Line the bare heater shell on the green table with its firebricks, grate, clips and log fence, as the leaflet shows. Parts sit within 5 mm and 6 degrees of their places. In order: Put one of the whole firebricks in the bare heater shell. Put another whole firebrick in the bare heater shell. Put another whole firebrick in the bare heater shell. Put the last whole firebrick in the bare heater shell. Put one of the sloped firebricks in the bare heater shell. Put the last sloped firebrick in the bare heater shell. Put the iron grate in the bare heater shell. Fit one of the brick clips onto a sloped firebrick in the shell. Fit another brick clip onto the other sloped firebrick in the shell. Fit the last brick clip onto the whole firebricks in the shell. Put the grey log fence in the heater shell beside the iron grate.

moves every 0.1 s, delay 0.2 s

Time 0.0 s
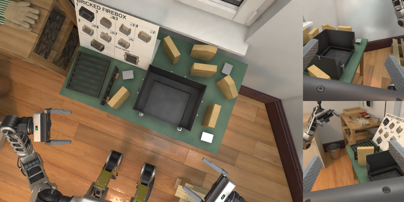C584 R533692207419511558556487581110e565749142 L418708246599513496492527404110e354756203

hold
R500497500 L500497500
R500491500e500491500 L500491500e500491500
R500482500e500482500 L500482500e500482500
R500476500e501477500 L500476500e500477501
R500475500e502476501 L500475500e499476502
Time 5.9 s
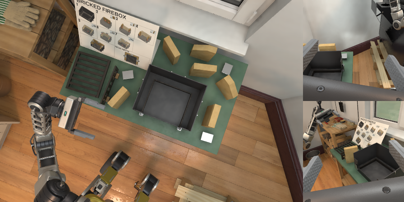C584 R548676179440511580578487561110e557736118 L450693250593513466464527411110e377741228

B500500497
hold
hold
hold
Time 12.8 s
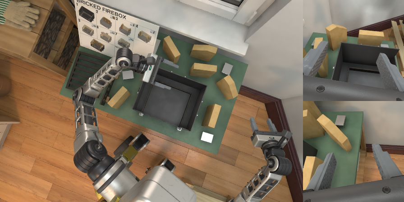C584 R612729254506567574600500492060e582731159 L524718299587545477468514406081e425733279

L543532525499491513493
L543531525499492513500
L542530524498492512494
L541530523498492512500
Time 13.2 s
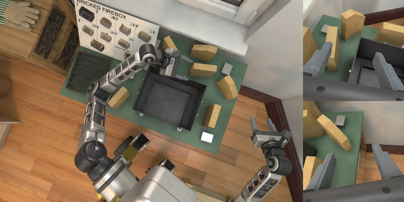C584 R612729254506567574600500492060e582731159 L542732310578561486477507403068e443730284

L538528521498493511500
L529520516499494509500
L518513510499496506500
L508506505
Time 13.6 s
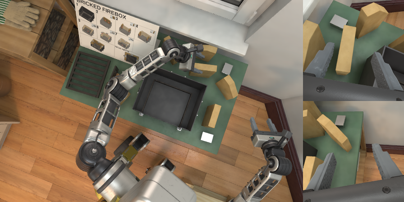C584 R612729254506567574600500492060e582731159 L557743319569572491486501401062e462724285

L503502502500499500503
hold
L500500499500500500495
hold
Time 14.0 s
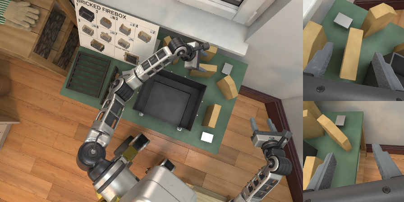C584 R612729254506567574600500492060e582731159 L559745320568573492488500401065e465722285

L500500500
hold
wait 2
L505507499500500500495
L509514497500500500490
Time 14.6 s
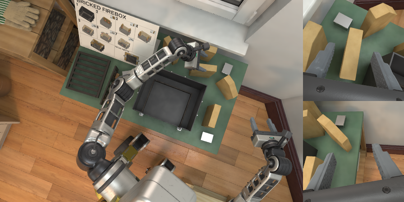C584 R612729254506567574600500492060e582731159 L559745320567573492488500401060e465722285

L511520496
L510523497
L507522498
L503517499
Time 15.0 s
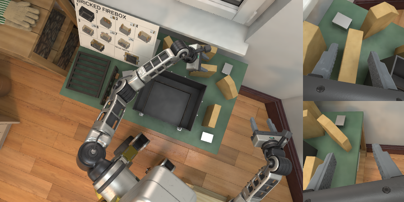C584 R612729254506567574600500492060e582731159 L563751319567573491488500401050e468724283

L500513500
L499511501
L500506500
L500502500
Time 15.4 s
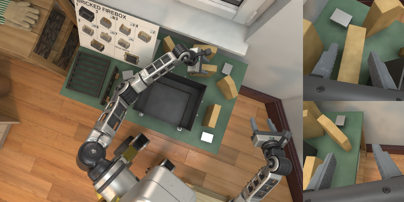C584 R612729254506567574600500492060e582731159 L564758319567573492488500401050e469726281

L500500500
L500500500500500500460
L500500500500500500460
L500500500500500500468
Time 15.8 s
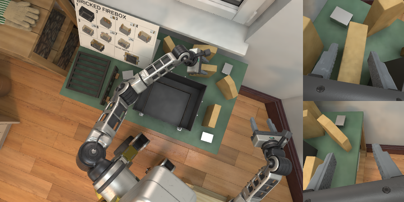C584 R612729254506567574600500492060e582731159 L564759319567573492488500401045e469726281

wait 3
L500489500e501499500
L500477500
L500459499501501499500
L497448496
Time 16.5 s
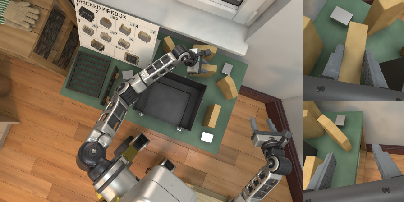C584 R612729255506567574600500492060e582731159 L564759319566574491488499401032e469725281

L492443492501502498500
L489441489501504498500
L488440488502504498500
L485443485502504498500e495487508
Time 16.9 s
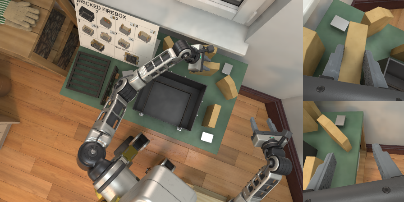C584 R612729255506567574600500492060e582731159 L562738316566574491485501401032e467719286

L479451478503506498500
L472461472503508498500
L466477467504510498500
L465491465504510497500
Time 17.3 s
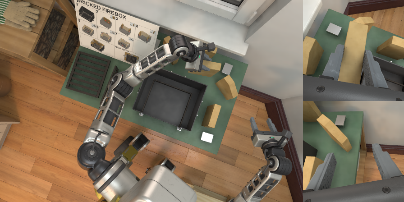C584 R612729255506567574600500492060e582731159 L553716307566574487476505403032e462716289

L472499472503508498500
L482499482501506499500
L492497492501503499500
L497497497
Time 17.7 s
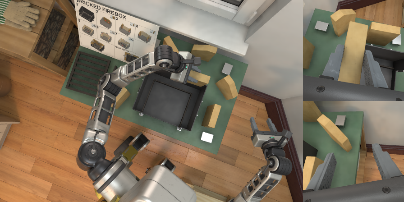C584 R612729255506567574600500492060e582731159 L542715296566574483466509406032e451720289

hold
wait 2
L499497500500500499500
L500503500
L500514500
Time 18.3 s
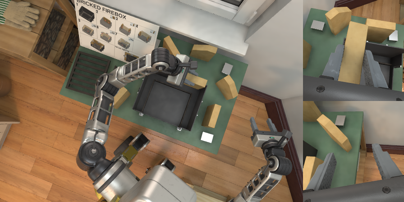C584 R612729255506567574600500492060e582731159 L540715295566574483465510407032e450720289

L500527500500500499500
L499539501e488522489
L499546502
L500548502
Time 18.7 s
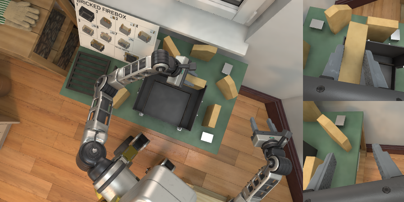C584 R612729255506567574600500492060e582731159 L541724295566573483465510407032e447726286

L500544502
L499539501
L499530500
L499521500
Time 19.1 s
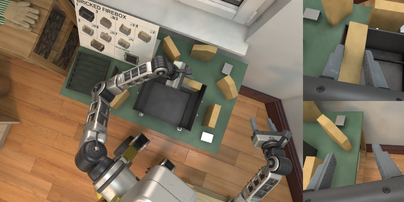C584 R612729255506567574600500492060e582731159 L541745296566573482465510407032e442734281

L499515499
L499512500
L499508500
hold
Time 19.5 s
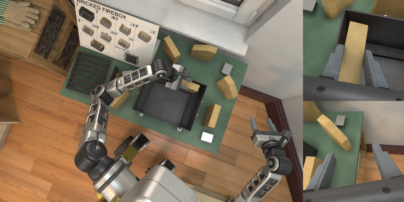C584 R612729255506567574600500492060e582731159 L541755296566573483465510407032e441737279

L499498499
hold
hold
hold
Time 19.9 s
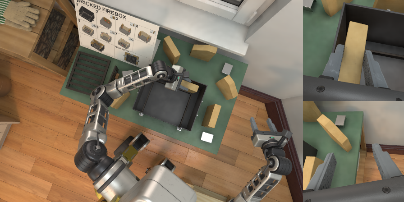C584 R612729255506567574600500492060e582731159 L541757296566573483465510407032e441737279

hold
L499496499
L499495499
hold
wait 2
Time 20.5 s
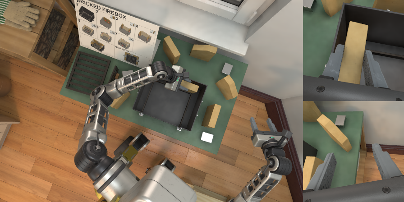C584 R612729255506567574600500492060e582731159 L541757296566573483465510407032e440737279

L499499500
L500504499500500500514
L500504499500500500504
L500502501
L499496501
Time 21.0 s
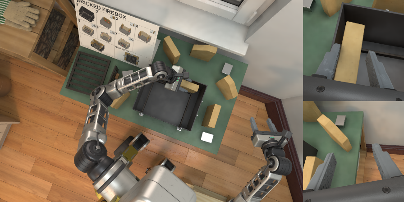C584 R612729254506567574600500492060e582731159 L541757296567573483465510407036e440737278

L498487499500500500503
L498478498500499500500
L498472496499498501507e503494505
L496463492498495501500e503493505
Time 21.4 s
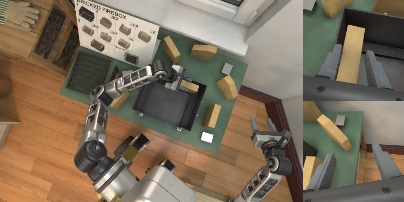C584 R612729254506567574600500492060e582731159 L541752295567573483465510407039e440735280

L494457487497492500507
L493454484496489500500
L493456482495489500506
L493458483496489500500
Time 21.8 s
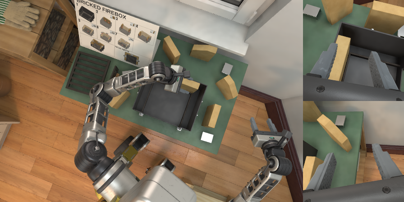C584 R612729254506567574600500492060e582731159 L538735290568572488476506403052e441732282

L493462485496490500500
L494472489497493500500
L497483493498496500500
L499492497499498500500
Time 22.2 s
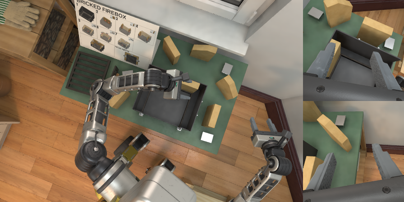C584 R612729254506567574600500492060e582731159 L536719284569572494490501400058e443727286

L500498499499499500505
L500500500500500500500
L500500500500500500497
hold
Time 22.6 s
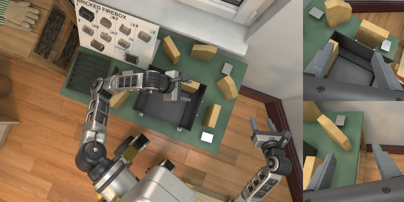C584 R612729254506567574600500492060e582731159 L535717283570572495492500400062e444726286

hold
hold
hold
L500501500
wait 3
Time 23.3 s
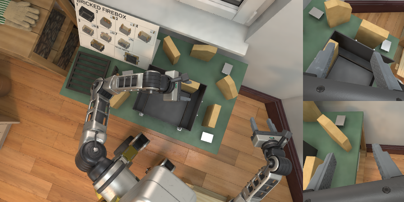C584 R612729254506567574600500492060e582731159 L535717283570572495492500400060e444726286

B499500503
B499500510
B500500521
R499500501 L500500501 B500500532
B500500543
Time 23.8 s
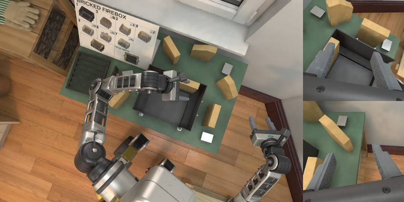C584 R609729260503567574600500496060e583731162 L530717285570572498497500400060e440726285

B500500553
L499500500 B500500561
R500500501 L499500501 B500500567
B500500572
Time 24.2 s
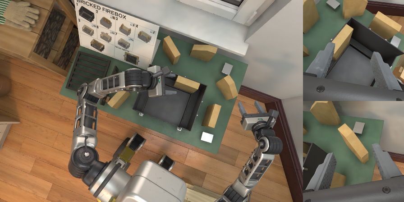C584 R595729278492567574599500510060e583731179 L514717292569572507511500401060e424726278

B500500577
R499500500 B500500579
B500500580
B500500579
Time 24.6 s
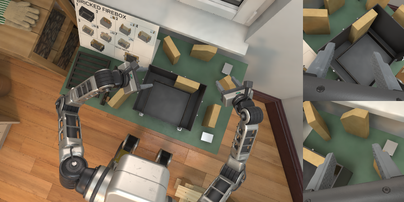C584 R568729303476567570595500533060e579731203 L486717299566572523533500405060e401726264

B500500576
B500500571
B500500565
B500500558
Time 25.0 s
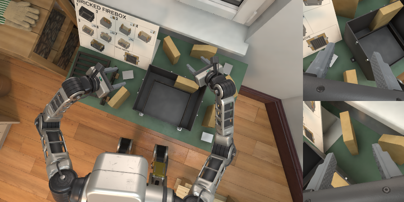C584 R536729321461567563585500553060e570731226 L458717298559572537553500415060e383726245

R501500500 B500500550
B500500540
L501500500 B500500530
R502499500 B500500519
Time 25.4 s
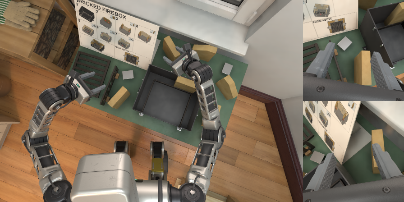C584 R511729329451567556575500566060e560731240 L437717294552572546566500425060e373726231

L501500500
R502500500 L501500500
hold
hold
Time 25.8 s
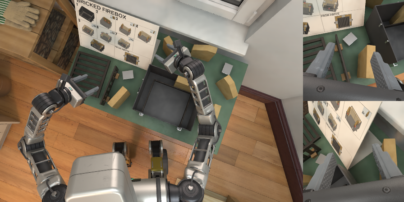C584 R509729330450567555573500568060e558731243 L435717293551572547568500427060e371726227

hold
R505505505499502499500
R511511510499505499500
R518519517498508499500
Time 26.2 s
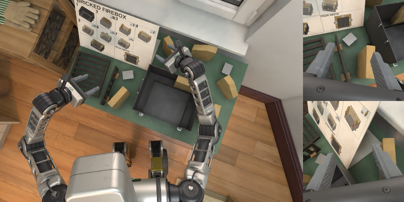C584 R509730330451567555574500567060e559731243 L435717293551572547568500427060e371726227

R523525521497510498500
R525526523497511497500
R523523522497511498500
R517517516498508499500
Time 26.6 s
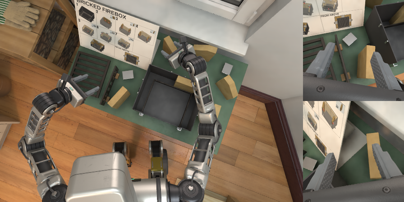C584 R518739339460571558583500556060e558730243 L435717293551572547568500427060e371726227

R511511509499505499500
R505505504
hold
hold
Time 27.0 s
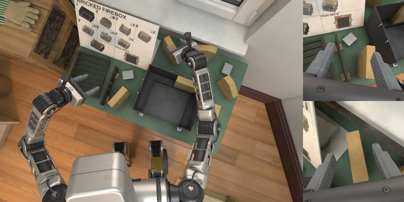C584 R524745344466573560587500549060e557729245 L435717293551572547568500427060e371726227

hold
R498507503499500500495
R495515506499499500490
R493521508
R494523507
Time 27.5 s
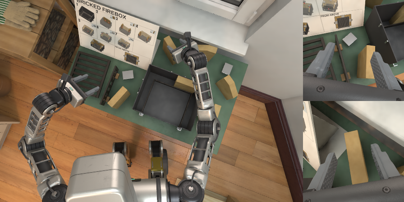C584 R523748345466573559587500550050e556729245 L435717293551572547568500427060e371726227

R497521505
R499517502
R500513500
R500511499
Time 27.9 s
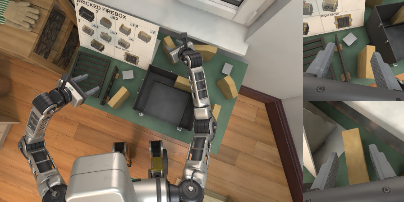C584 R521756347466573559586500550050e553731245 L435717293551572547568500427060e371726227

R500506500
hold
hold
R500500500500500500460
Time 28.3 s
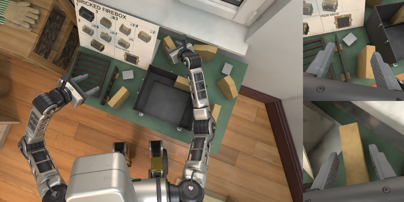C584 R521759347466573559587500550050e553732245 L435717293551572547568500427060e371726227

R500500500500500500460
R500500500500500500464
hold
hold
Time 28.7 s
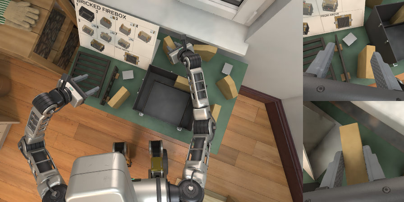C584 R521759347466573559587500550032e553732245 L435717293551572547568500427060e371726227

hold
R500490500
R500480500e500496503
R499464498501499500500e502492505
R497453495503497500500e506490504
R496447487502493500500e510489503
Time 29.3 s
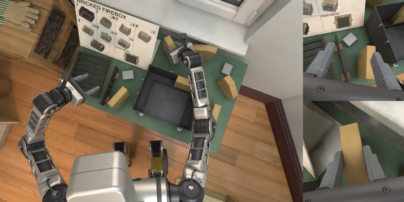C584 R521754347466574558586501551032e553730246 L435717293551572547568500427060e371726227

R494447480502490500500
R493447477503489499500
R492449475503488499500
R491451472503486499500
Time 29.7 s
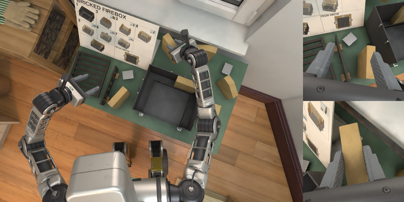C584 R519733339460574554579499561032e558725247 L435717293551572547568500427060e371726228

R490455468503484499500
R489465460503481499500
R487476454504478499500e509504492
R487488453504477499500
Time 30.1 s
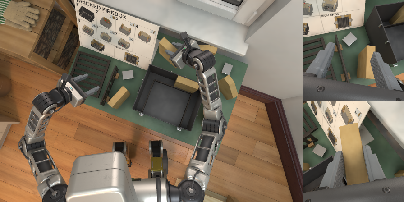C584 R515716325450574545563495578032e562721248 L435717293551572547568500427060e371726228

R488496458503479500500
R491499470502485500500
R495499482502491500500
R498497492
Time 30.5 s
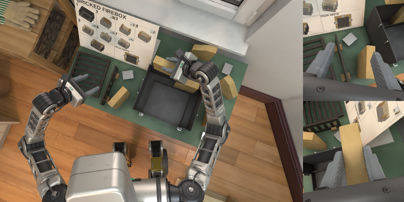C584 R510715308440573532538492592032e565724244 L435717293551572547568500427060e371726227

hold
hold
R500497499
R500499499
R500507500501500500500
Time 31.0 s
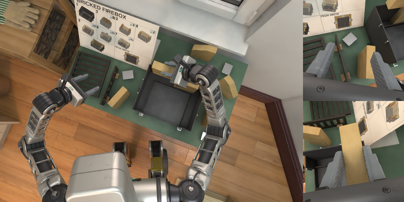C584 R509715306439573530535491593032e566724243 L435717293551572547568500427060e371726227

R500516500
R501528500
R503536500e501519484
R505540499500500499500
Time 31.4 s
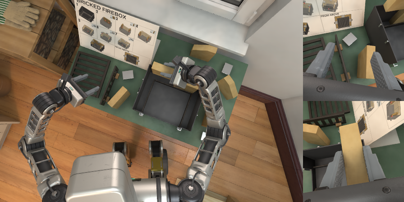C584 R509722307439573531535490593032e567728240 L435717293551572547568500427060e371726227

R505539499500500498500
R504539500
R502538500
R501530500
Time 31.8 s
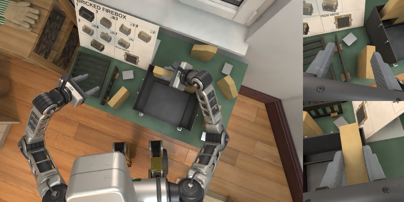C584 R511741307440574531535490593032e567736232 L435717293551572547568500427060e371726227

R501522500
R501516500
R501514499e496507495
R500512499e496506496
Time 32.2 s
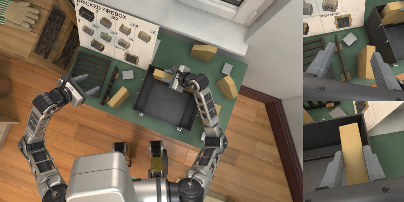C584 R511753307440574530535490593032e567740228 L435717293551572547568500427060e371726227

R500510499
R501504499
R501499499
hold
